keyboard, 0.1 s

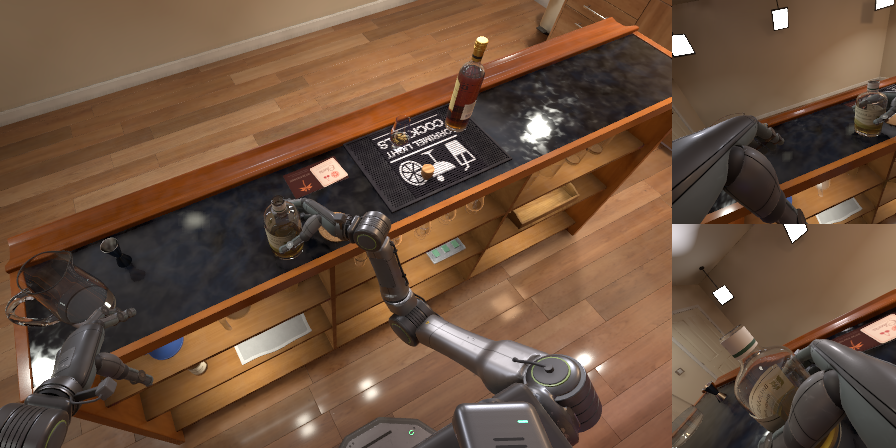R -153 881 558, -89 38 -27, -30 0 96, 97, tips 18 -2 148, 24 112 149, 4 113 149, -15 116 145, -33 112 128. L -388 768 226, 27 92 29, 45 14 -88, 114, tips 18 13 147, 25 -124 148, 5 -125 149, -15 -125 145, -33 -123 122. Camera 967, -1 84 55, 100 1 0

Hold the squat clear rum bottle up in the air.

R> d3 r1 w1 z16 thumb 0 -3 0 index 0 3 0 middle 0 3 0 ring 0 2 0 little 0 3 -2 L> a1 f6 w12 i2 l3
